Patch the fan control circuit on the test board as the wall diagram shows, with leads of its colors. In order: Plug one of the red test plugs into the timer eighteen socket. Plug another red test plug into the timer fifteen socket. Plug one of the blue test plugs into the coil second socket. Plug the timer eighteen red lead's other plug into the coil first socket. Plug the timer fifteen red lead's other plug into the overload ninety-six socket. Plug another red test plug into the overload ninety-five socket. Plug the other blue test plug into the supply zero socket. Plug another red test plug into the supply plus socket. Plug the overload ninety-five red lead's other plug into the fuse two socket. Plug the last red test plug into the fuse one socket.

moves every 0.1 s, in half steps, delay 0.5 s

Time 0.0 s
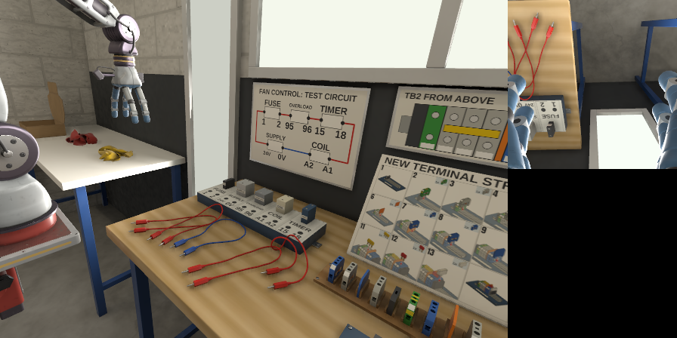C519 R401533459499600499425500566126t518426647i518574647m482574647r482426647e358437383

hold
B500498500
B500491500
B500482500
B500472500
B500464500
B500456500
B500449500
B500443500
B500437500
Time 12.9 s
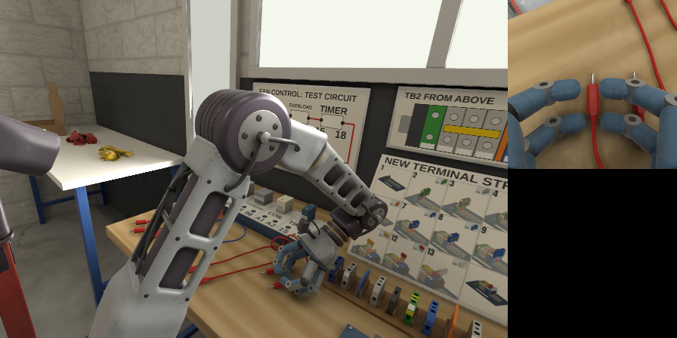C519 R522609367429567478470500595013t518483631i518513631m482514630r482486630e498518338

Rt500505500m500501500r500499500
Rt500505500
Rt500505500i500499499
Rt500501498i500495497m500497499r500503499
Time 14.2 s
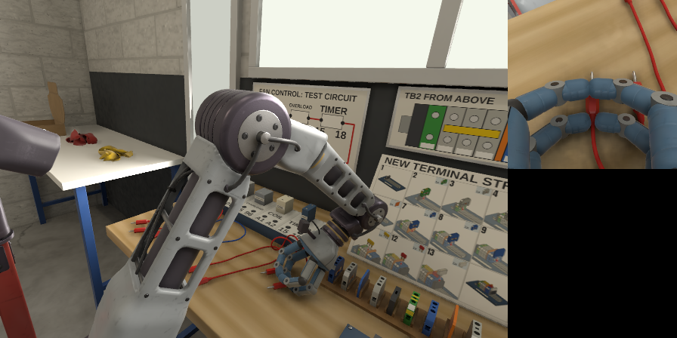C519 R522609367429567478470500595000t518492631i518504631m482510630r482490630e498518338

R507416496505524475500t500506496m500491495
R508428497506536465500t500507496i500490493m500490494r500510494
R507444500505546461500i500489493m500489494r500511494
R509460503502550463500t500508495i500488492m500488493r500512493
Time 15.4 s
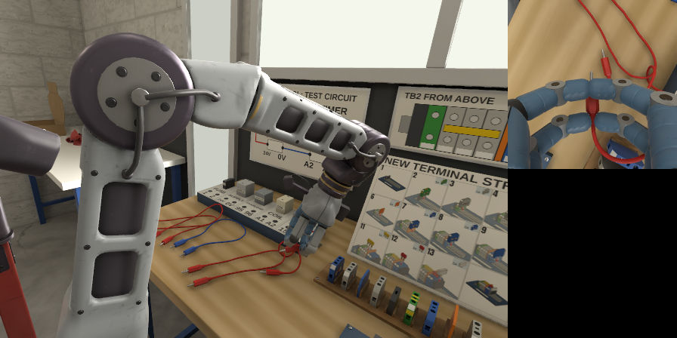C519 R527584368465593509526501597000t518492630i518503631m482509631r482491631e469506320

R513502534479468451500t500512492i500482486m500482487
R511506538483460453500i500481486m500481487r500519487
R509508547489458455500t500513491i500480485m500480486r500520486
R509516557490460456500i500480484m500479485
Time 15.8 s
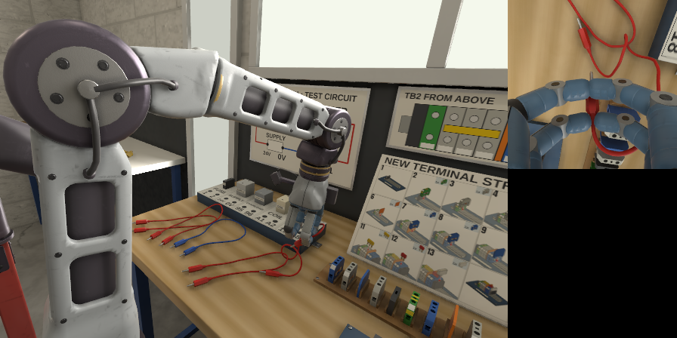C519 R531582372498600501547500588000t518492630i518503631m482509631r482491631e459505315

R507524575493466457500t500514490i500479484r500521485
R503530592497474459500i500478483m500478484r500522484
R497532596499484467500t500515489i500478482m500478483
R494532588499492477500i500477482m500477483r500523483
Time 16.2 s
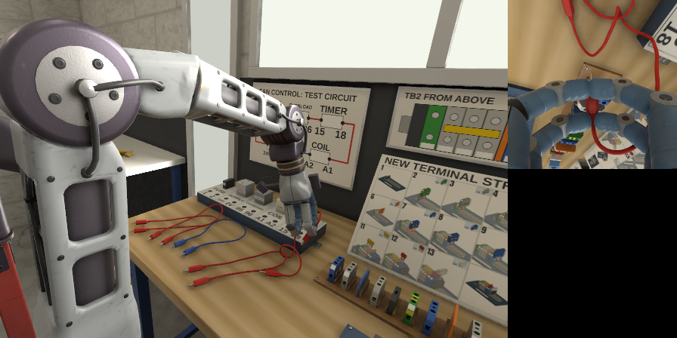C519 R535583379533594491526500597000t518493630i518503631m482509631r482491631e456505314

R494524564499498488500t500516488i500476480m500476482r500524482
R496514541m500476481r500525481
R498504518502500499500i500475479m500475481
Rt500517487i500475478m500474480r500526480
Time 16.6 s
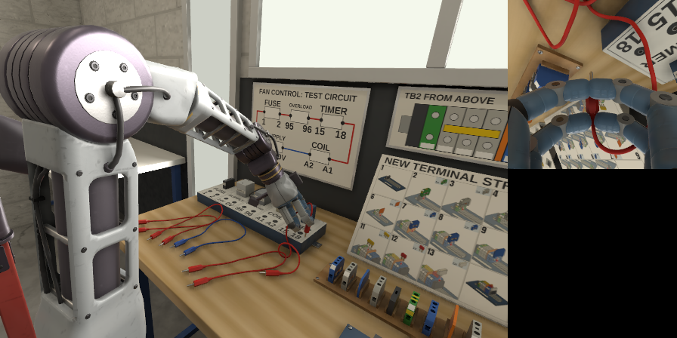C519 R537587395561579497504500600000t518493630i518503631m482509631r482491631e457505317

Ri500474477m500474479r500526479
Rt500518486m500473478r500527478
Rt500518486i500474476m500472477
R500504500502500499500t500518486i500473476r500528477
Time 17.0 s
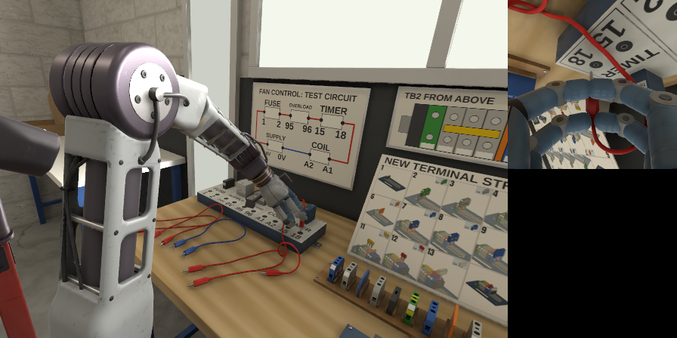C519 R537591408567574498503501600000t518493630i518503631m482509631r482491631e461506329

R499506503505500497500m500471476r500529476
R499510503t500519485i500472475m500471475r500529475
R500512500i500472475
R500518500i500472474
R500520500
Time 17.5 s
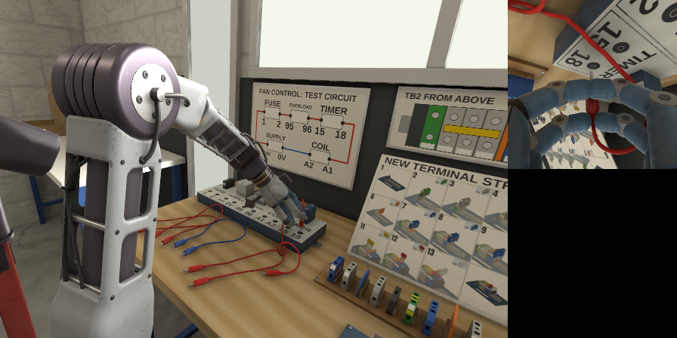C519 R537591408567574498502500600000t518493630i518503630m482509631r482491631e461506329

R500526500
R502528499
R504530499
R504532499
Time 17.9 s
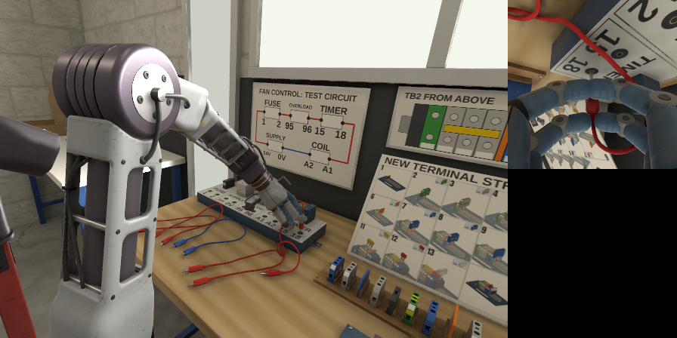C519 R537594408568573500502498600000t518493630i518503630m482509631r482491631e461506330

R504530499
R503526498r500529477
R501512497m500470477r500529478
R499498498
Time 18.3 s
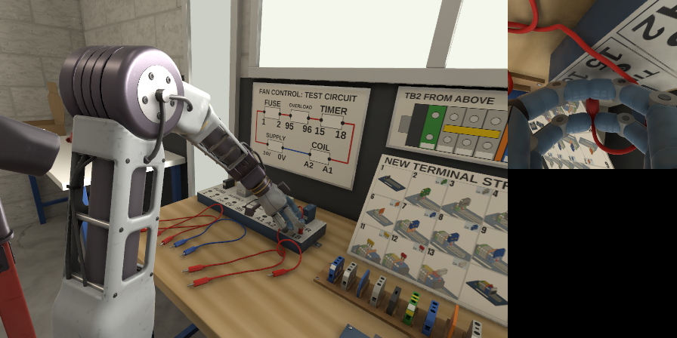C519 R537598408569573500502498600000t518493630i518503630m482509631r482491630e462507331

R499496498m500470477
Rr500529476
Rm500470475
hold
